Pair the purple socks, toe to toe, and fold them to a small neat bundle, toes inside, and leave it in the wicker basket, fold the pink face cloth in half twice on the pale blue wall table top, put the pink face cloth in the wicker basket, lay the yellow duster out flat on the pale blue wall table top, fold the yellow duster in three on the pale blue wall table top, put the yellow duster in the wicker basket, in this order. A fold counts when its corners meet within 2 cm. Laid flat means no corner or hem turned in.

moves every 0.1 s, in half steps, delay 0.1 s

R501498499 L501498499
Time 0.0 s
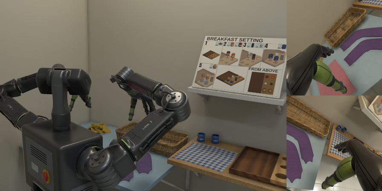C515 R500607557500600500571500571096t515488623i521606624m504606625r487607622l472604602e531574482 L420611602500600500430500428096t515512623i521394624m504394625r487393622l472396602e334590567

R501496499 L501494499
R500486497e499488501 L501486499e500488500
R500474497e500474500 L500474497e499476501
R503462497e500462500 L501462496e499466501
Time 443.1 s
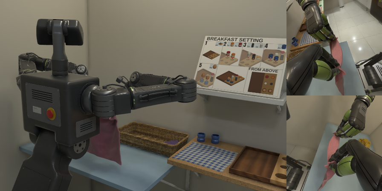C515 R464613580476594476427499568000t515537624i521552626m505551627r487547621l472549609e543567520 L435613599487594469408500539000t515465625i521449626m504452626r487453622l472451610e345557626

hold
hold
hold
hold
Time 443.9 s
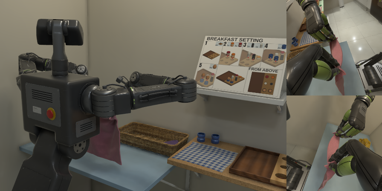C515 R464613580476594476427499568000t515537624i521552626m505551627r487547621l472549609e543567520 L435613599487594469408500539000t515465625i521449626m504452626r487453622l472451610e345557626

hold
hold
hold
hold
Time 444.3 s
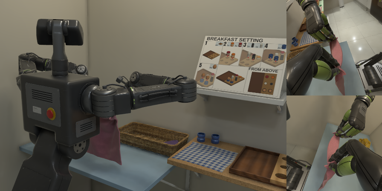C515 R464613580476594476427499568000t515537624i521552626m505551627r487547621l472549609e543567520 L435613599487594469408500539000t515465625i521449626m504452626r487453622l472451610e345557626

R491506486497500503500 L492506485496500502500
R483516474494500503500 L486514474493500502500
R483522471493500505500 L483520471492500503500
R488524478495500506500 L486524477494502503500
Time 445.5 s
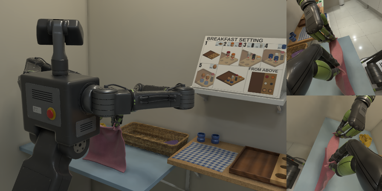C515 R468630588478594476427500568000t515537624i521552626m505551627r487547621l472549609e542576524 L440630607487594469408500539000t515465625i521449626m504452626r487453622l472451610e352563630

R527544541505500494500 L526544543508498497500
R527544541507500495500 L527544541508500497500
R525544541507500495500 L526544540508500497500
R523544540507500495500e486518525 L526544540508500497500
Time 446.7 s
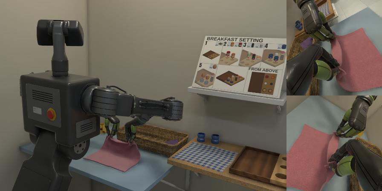C515 R486662616491599490427500568000t515537624i521552626m505551627r487547621l472549609e533593537 L458662634495599487408500539000t516464625i521449626m504452626r487453622l472451610e372581635

R515538522508500494500 L515538525511498497500e527520497
R512534519508500494500 L514534521508498497500
R512534516507500493500 L511534515508500497500
R511530518507500493500 L512530516511500497500
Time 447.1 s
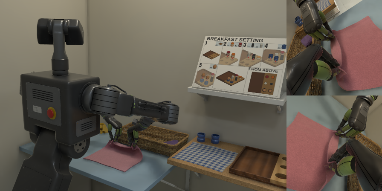C515 R490672622497600496426500568000t515537624i521552626m505551627r487547621l472549609e528599541 L462672640498600494408500539000t516464625i521449626m504452626r487453622l472451610e379588634

R512528516507502495500 L509530517510500498500
R509524514507500495500 L509524514507500498500
R505514507 L506512508
R500502500
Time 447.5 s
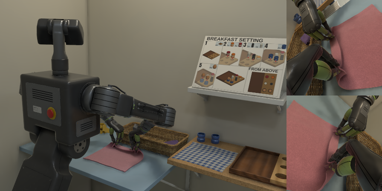C515 R492678625500600500426500568000t515537624i521552626m505551627r487547621l472549609e526602542 L464678643499600499408500539000t516464625i521449626m504452626r487453622l472451610e381591633

L500496497501500499500
hold
hold
R501496499t505534483 L499496499t504463482m501511493
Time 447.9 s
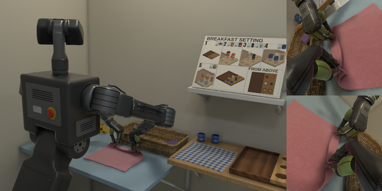C515 R492678625500600500426500568000t515537624i521552626m505551627r487547621l472549609e525603542 L464678644500600500408500539000t516464625i521449626m504452626r487453622l472451610e381592633

R504494498t503522490i499490495m500496495r500507502l498507501 L497494500t502475490i499512495m501502497r499493501l499494501
R504492498t501499498i500510500m499510498r499517502l498517502 L496492502t500500498i500491499m499486500r499481501l498484501
R504492496t500482500i499519500m499526500r499524501l499524501 L497492500t498519500i499480500m498473501r500474500l500472500
R504490496t500477501i499520500m500520499r500523500l502522499 L497492500t498522500i499476499m499478499r500481500l501478499
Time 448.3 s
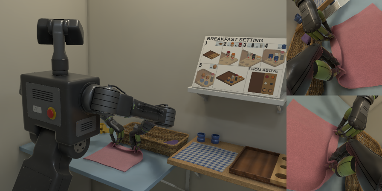C515 R493677625500600500426500568004t515537623i522557626m504557626r486559623l470560611e526602542 L464677644500600500408500539005t516464624i522443626m505444626r486441623l470440611e381592633

R504492496t500480501i499518499m500514499r501513499 L497492503t499519500i499481499m500486498r501492499
R506492497t500492500i500509499m500506498r501507499l501507499 L496490504t500507499i500492499m500494498r501494499l501495499
R507490495m500503500r501502499 L494490503t501501500m500497500
R508490494 L492490503
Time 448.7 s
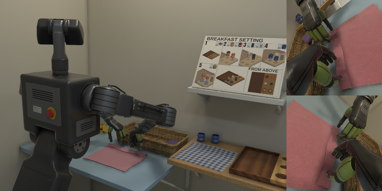C515 R494676625500600500426500568046t515516624i521577625m504576625r487577622l472578609e526602542 L463676645500600500408500539046t515484624i521422625m504424625r488425622l472422609e380591633

R510490492 L492490503
R510490492i500499500e506490500 L492490503t500499500
R508488494 L492490503
R508488494 L492488503
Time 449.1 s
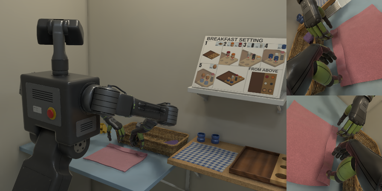C515 R497674624500600500426500568046t515516624i521577625m504577625r488577622l472579610e528599540 L461674647500600500408500539046t515483624i521423625m504423625r488423622l472421609e378590633

R511484491 L490482505e496488502
R513468485 L485468505e489476503
R515454481500502500500 L480454504
R514450475500508500500 L475448501500492500500
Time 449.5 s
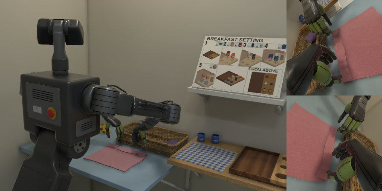C515 R499669622500600500427500568046t515516624i521577625m504577625r488577622l472579610e531597538 L459669648500600500408500539046t515483624i521423625m504423625r488423622l472421609e376587634

R513454471500516500500 L470454497500484500500
R507470469500524500500 L473470489500476500500
R503488470500532500500 L478488483499468501500
R499500472499536501500 L482500481499464501500
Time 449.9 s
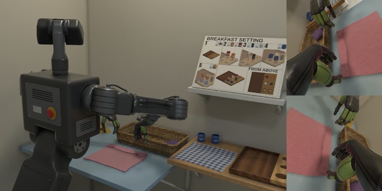C515 R501661616501600500440500580046t515516624i521576625m504577625r488577622l472579610e538589529 L452661647500600500402500522046t515483624i521423625m504423625r488423622l472421609e365577634

R497504473499538501500 L484502482500464500500
R496504472500536500500e511478485 L485504481499464499500
R496502475500534500500e509486487 L486504482499464499500e521440500
R496502478499528501500e505500488 L488502486500470500500e528446499
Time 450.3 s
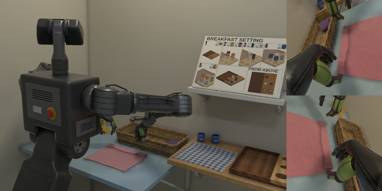C515 R501662611501600500461500592046t515516624i521576625m504577625r488577622l472579610e540585526 L449663644500600500400500498046t515483624i521423625m504423625r488423622l472421609e364570634

R498502485499522501500e504508490 L491498486500480500500e525464499
R498502487500518500500e502512491 L495502479496486502500e494504500
R498500487500516500500e502514489 L493504480497486500500
R496500483500522500500e502518486 L485504487500478500500
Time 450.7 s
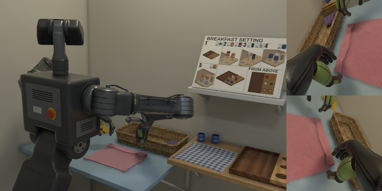C515 R500663608500600500477500597046t515516624i521576625m504577625r488577622l472579610e541586523 L448663642500600499401500483046t515483624i521423625m504423625r488423622l472421609e367563634

R495502479500530500500e501520487 L482502487501470501500
R495504473500534500500 L482504484501464501500
R497504473500536500500 L484504482500464500500
R499504475500538500500 L484504482500464500500
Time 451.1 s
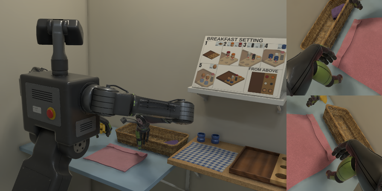C515 R499664603500600500499500600046t515516624i521576625m504577625r488577622l472579610e542591519 L444664639500600500408500460046t515483624i521423625m504423625r488423622l472421609e355576632

R496504475500536500500 L484504482500464503500
R497504476500532500500 L485504484500468500500
R498502479500528500500 L487502485500472500500
R497500486500520500500 L491502489500480500500
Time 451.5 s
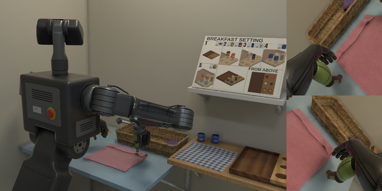C515 R499665598500600500528500596046t515516624i521576625m504577625r488577622l472579610e541598517 L440665636501600500423501436046t515483624i521423625m504423625r488423622l472421609e351584630

hold
R500500497 L500498497
hold
hold
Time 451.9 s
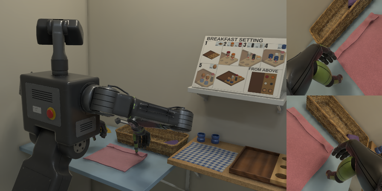C515 R499665597500600500532500595046t515516624i521576625m504577625r488577622l472579610e541598517 L440665635501600500426501433046t515483624i521423625m504423625r488423622l472421609e351585630

hold
R495512506500508500500 L506512497500490503500
R489526515500518500500 L513526498500480503500
R487536523499524501500e474528541 L518534498499474501500
R487540523499526501500 L520536499500470503500
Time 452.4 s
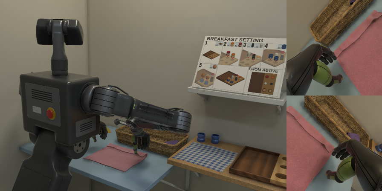C515 R498668599500600500537500593046t515516624i521576625m504577625r488577622l472579610e539601520 L441668635500600500431500428046t515483624i521423625m504423625r488423622l472421609e354587631

R488542519499522499500 L517538499501474501500e547530505
R491542513499516499500 L513540498501482501500
R495536506 L506536497500490500500
R499528499 L500528497
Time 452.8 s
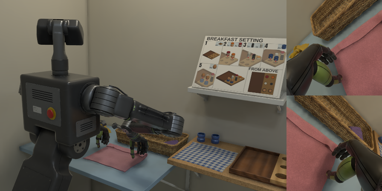C515 R495678604500600499552501585046t515516624i521576625m504577625r488577622l472579610e532608528 L445677635499600500446499416046t515483624i521423625m504423625r488423622l472421609e364594631

R500514497 L499514499
hold
L500498497
R501498499
R501500499
R501504499503502500500 L500502497
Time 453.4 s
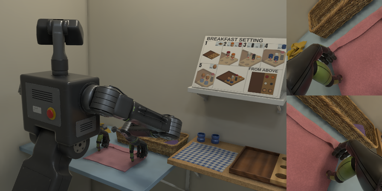C515 R495682604500600499553501585046t515516624i521576625m504577625r488577622l472579610e531610528 L445681635499600499447499415046t515483624i521423625m504423625r488423622l472421609e365597631

R501508499 L501508499
R501508499 L501508499
R500508500 L501506499
R499506499 L500506497
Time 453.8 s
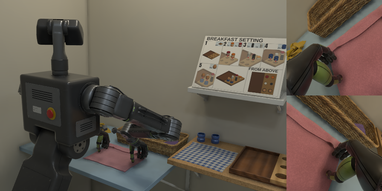C515 R496683604500600500553500585046t515516624i521576625m504577625r488577622l472579610e531612527 L445683635499600499447499415046t515483624i521423625m504423625r488423622l472421609e365598631

R500506497 L500506497
R500506497t500501500 L500506497
Rt500501501i500501501
Li500500501
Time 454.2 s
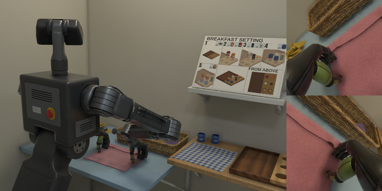C515 R496684604500600500553500585045t515516624i521576625m504576625r488577622l472579610e530612527 L446683635500600500447500415045t515483624i521423625m504424625r488423622l472421609e365599630

Lm500499501
Rm500501500 Li500500501m500498501
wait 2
Rm501501501 L498496496
Rt501501500i501502500 L497486494
L497486494
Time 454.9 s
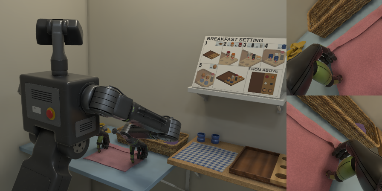C515 R496684604500600500553500585045t515516625i521576626m504577625r488577622l472579610e530612527 L446683635500600500447500415045t515483624i521423626m504423625r488423622l472421609e365598630

L495492493
Lm500501499
Rt501502499 L498498496i500500499
Ri500501499
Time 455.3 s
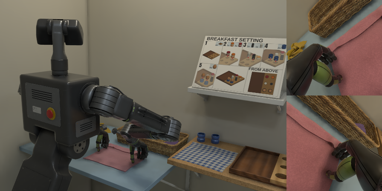C515 R496684604500600500553500585045t515516625i521577626m505577625r488577622l472579610e530612527 L445681634500600499447499415046t515483624i521423626m504422626r488423622l472421609e364598631

Rm499501500
Rt500501500m499502501
Rm499502501
L500502500501500499500
Ri499501501 L500506500
L501506499
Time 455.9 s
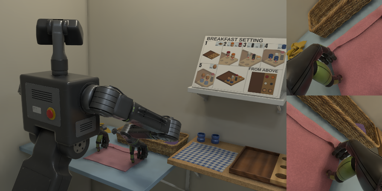C515 R496684604500600500553500585045t515517624i521577625m504577625r488577622l472579610e530612527 L445681634500600500447500415045t515483624i521423625m504423625r488423622l472421609e364598630

R500504497 L501504499
L501504499
Rt501500501 L501506499
L501506499m500500501
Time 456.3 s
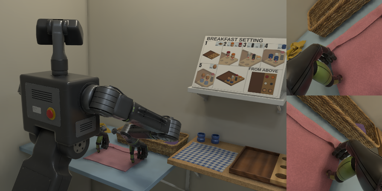C515 R496684604500600500553500585045t515518624i520577625m504577625r488577622l472579610e530612527 L445683634500600500447500415045t515483624i521424625m504424625r488423622l472421609e364599630

Ri501500500 Li500499501m500499501
Rt501499500
L499506499500500500500
Rm501502500 Lm500498501
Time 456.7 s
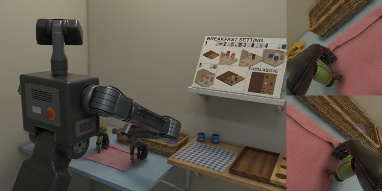C515 R496684604500600500553500585045t515518625i521577625m504577625r488577622l472579610e530612527 L445683634501600501447501415044t515484624i521425625m504424625r488423622l472421609e364599630

Rt501499500 L498504496
Li501497500
Rt500499500i500499500m500501501 Lm500498501
hold
Rt500499500 Lm500497501
Rt500504500i500495500m500496500r500495500l500496500 Lt500495500i500504500m500504500r500505500l500505500
Rt500505500m500495500 Lm500505500
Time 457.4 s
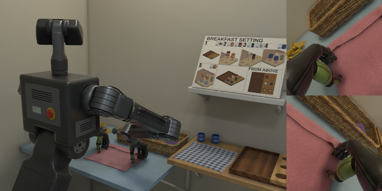C515 R496684604500600500553500585045t515517624i521576625m504577625r488577622l472579610e530612527 L445683634501600501447501415045t515483624i521423625m504424625r488423622l472421609e364599630

Ri500495500m500495500r500495500 L499504499499502501500t500495500i500505500r500505500
Rt500505500i500495500m500495500r500495500l501496500 Lt500496500i500505500m500505500r500505500l501505500
Ri500495500m500495500r500495500l501496500 L497506497t500496500i500505500m500505500r500505500l501505500
Rt500505500i500495500m500495500r500495500l500496500 Lt500496500i500505500r500505500l500505500
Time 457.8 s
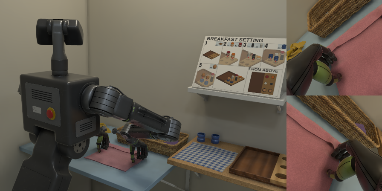C515 R496684604500600500553500585036t515520625i521571625m504572625r488571622l472575610e530612527 L445683634501600501446501416036t515479624i521428625m504429625r488429622l472427609e364599630

Rt500505500i500495500m500495500r500495500l500496500 Lt500496500i500505500m500504500r500505500l500505500
Rt500505500i500495500m500495500r500495500l500495500 Lt500495500i500505500m500504500r500505500l500505500
Rt500506500i500494500m500496500r500495500l500495500 Lt500495500i500505500m500504500r500505500l500505500
R500506497500502500500t500506500i500494500m500496500r500494500l500494500 Lt500495500i500505500m500504501r500505500l500505500
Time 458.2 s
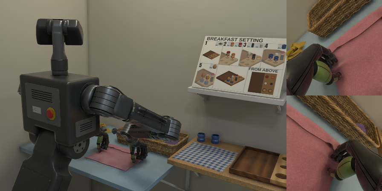C515 R496684604500600500553500585026t515524625i521565626m504565625r488564622l472569610e530612527 L445683634501600501446501416026t515475624i521433625m504435625r488436622l472433609e364599630

Rt500506500i500494500m500496501r500494500l500494500 Lt500495500i500505500m500504501r500505500l500506500
Rt500507500i500494500m500496501r500494500l500494500 L497504497t500495500i500505500m500504500r500505500l500506500
R500504494t500507499i500494499m500495500r500494500l500494500 Lt500495500i500505500m500505500r500505500l500506500
Rt500507500i500493500m500495500r500494500l500494500 L497506497t500494500i500505500m500505500r500505500l500506500
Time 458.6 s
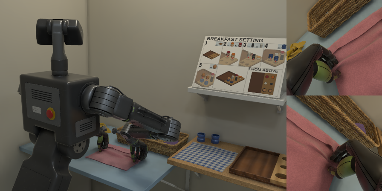C515 R496684604500600500554500584013t515530625i521558626m504559626r488557622l472561610e530612527 L445683634501600500446501416014t515469625i521439625m504440625r488443622l472441609e364599630

Rt500507500i500494500m500495500r500494500l500494500 Lt500494500i500505500m500504500r500505500l500506500
R500504497t500507499i500494499m500495500r500494500l500494500 Lt500494500i500506500m500505500r500505500l500506500
R500506497t500509499i500493498m500495500r500495499l500494500 Lt500492499i500506500m500505500r500505500l500505500
Rt500505499m500494500l501495499 L497506497t500497499i500507499m500506500r500505500
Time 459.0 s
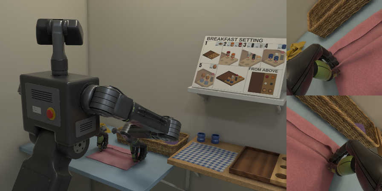C515 R495684604500600500554500584005t515533626i522553626m504554626r488550622l472554610e530612527 L445683634501600500446501416008t515466625i521444626m504444626r488448622l472448610e364599630

Ri499498500m500494500 L497506497i500508498m500507499
Rt501509498i499498499m500498499 Li500504499m500507499
Rt502522493i498491496m500496497 Lt501482495i499509497m500504498
R500506494t504535486i498485493m500493495 L497504494t503469488i498514494m501506496
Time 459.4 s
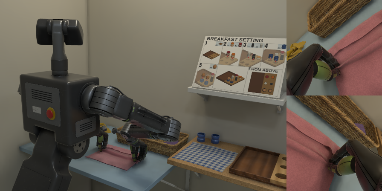C515 R496684605500600500554500584003t514532626i521550626m504551626r488547621l473549609e530612528 L446683635501600500446501416004t515468625i521448626m504449626r488453622l472451610e364599630

Rt506543479i498481491m501490494 Lt505459481i498520490m501509494
Lt505461481i498521490
hold
Rt505541480m499490495
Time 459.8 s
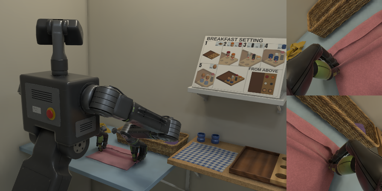C515 R495684604500600500554500584000t514536626i522549625m506550625r488547621l473549609e530612528 L445683634500600500446500416001t515463625i521447626m504448626r488453622l472451610e364599630

R501502496i497480490 L497502497
R497490489496498502500 L494492492497500503500
R492476482492498503500 L491478483493498505500
R485462478490498505500 L488464478492498506500
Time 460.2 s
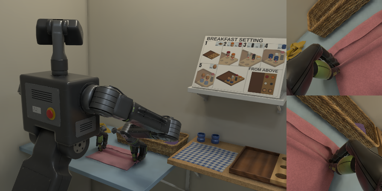C515 R495682603499600498553502585000t514537625i522551626m504551625r488547621l473549609e531611527 L445682633499600499447498416000t515463625i522447626m504448626r488453622l472451610e363598630

R480456474489498506500 L485458475489498506500
R480456474488498508500 L486458474488498508500
R483460477489498506500 L488464475488498508500
R491474486492498503500 L494478486
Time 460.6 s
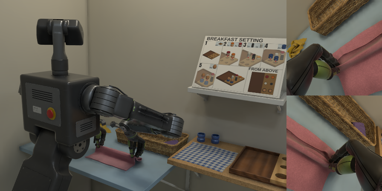C515 R491675598494599491552511585000t514537626i522550626m504551625r488547621l473549609e533608527 L442674629495600492448490415000t515463625i522447626m504448626r488453622l472451610e361594631

L497492494
L500498497499500501500
hold
hold
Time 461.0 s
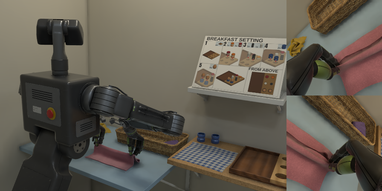C515 R490672597493599487551515585000t514537626i522550626m504551625r488547621l473549609e533606527 L440672627493599488449486415000t515463625i522447626m504448626r488453622l472451610e361592631

hold
hold
R494482489497500503500e506486503 L495480490496502502500e497482503
R488464478493502505500 L488462481490502505500
R479450467489502506500 L482448470488502508500
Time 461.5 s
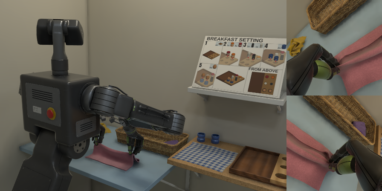C515 R489669596492599486551517584000t514537626i522550626m504551625r488547621l473549609e534605528 L440669626491599486448484416000t515463625i522447626m504448626r488453622l472451610e361591632

R471442457485502511500 L474440460485502508500
R467440451484502512500 L469438450483502509500
R462444444482502511500 L465442446482502511500
R462448441483502509500e503478508 L465446446482502511500e484468499
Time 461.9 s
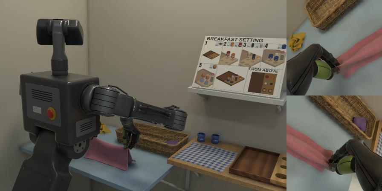C515 R482657586484596476551529581000t514537626i522550626m504550625r488547621l473549609e536601528 L433657617485596475449471419000t515463625i522447626m504448626r488453622l472451610e356584632

R464452445483500509500 L466452448482502511500
R474462457485500508500 L474464457486502509500
R480474471490500505500 L483474471492502506500
R489488485494500503500 L494486486
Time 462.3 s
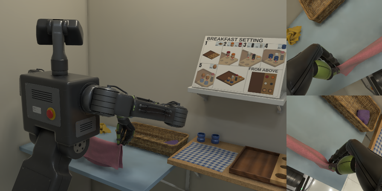C515 R475648575478591466550540577000t514537626i522550626m504550625r488547621l473549609e536597529 L426648607478591466450459424000t515463625i522447626m504448626r488453622l472451610e353579631

L498494496
R500498497 L500498497499500501500
hold
hold
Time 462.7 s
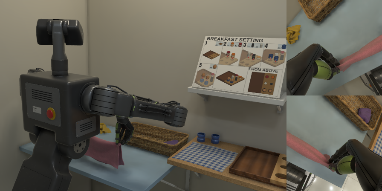C515 R474647574477591465549542576000t514537626i522550626m504550625r488547621l473549609e536597529 L425647606477591465450458424000t515463625i522447626m504448626r488453622l472451610e352578631

hold
hold
hold
hold
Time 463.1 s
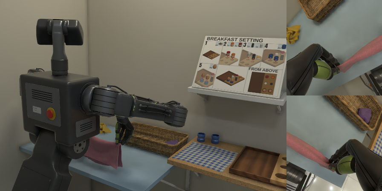C515 R474647574477591465549542576000t514537626i522550626m504550625r488547621l473549609e536597529 L425647606477591465450458424000t515463625i522447626m504448626r488453622l472451610e352578631

hold
hold
hold
hold
